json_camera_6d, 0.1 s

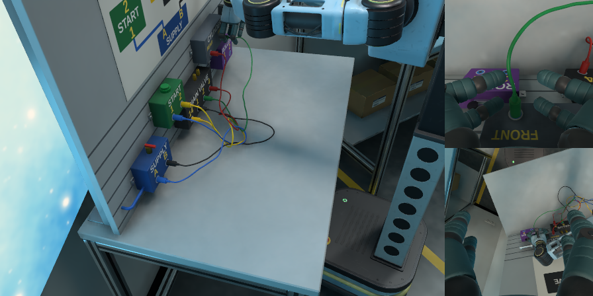R 312 -662 1009, 8 73 68, -53 61 -59, 112, tips 19 -66 131, 19 66 131, -19 66 131, -19 -66 131. L 35 -365 1369, 1 72 70, -31 67 -68, 30, tips 19 26 112, 19 -21 110, -19 -25 112, -19 26 111. Base. Camera 835, -7 -73 -68
{"right": {"position": [0.312, -0.662, 1.009], "rotation": [0.847, 0.312, -0.430, -0.526, 0.608, -0.594], "gripper": 0.112, "thumb": [0.019, -0.066, 0.131], "index": [0.019, 0.066, 0.131], "middle": [-0.019, 0.066, 0.131], "ring": [-0.019, -0.066, 0.131]}, "left": {"position": [0.035, -0.365, 1.369], "rotation": [0.951, 0.207, -0.230, -0.309, 0.666, -0.679], "gripper": 0.030, "thumb": [0.019, 0.026, 0.112], "index": [0.019, -0.021, 0.110], "middle": [-0.019, -0.025, 0.112], "ring": [-0.019, 0.026, 0.111]}, "base": [0.000, 0.000, 0.000]}

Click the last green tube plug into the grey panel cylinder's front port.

{"right": {"position": [0.314, -0.663, 1.008], "rotation": [0.847, 0.313, -0.430, -0.527, 0.607, -0.595], "gripper": 0.112, "thumb": [0.019, -0.066, 0.131], "index": [0.019, 0.066, 0.131], "middle": [-0.019, 0.066, 0.131], "ring": [-0.019, -0.066, 0.131]}, "left": {"position": [0.075, -0.382, 1.339], "rotation": [0.950, 0.207, -0.234, -0.312, 0.665, -0.679], "gripper": 0.040, "thumb": [0.019, 0.028, 0.112], "index": [0.019, -0.037, 0.112], "middle": [-0.019, -0.028, 0.112], "ring": [-0.019, 0.028, 0.112]}, "base": [0.000, 0.000, -0.001]}
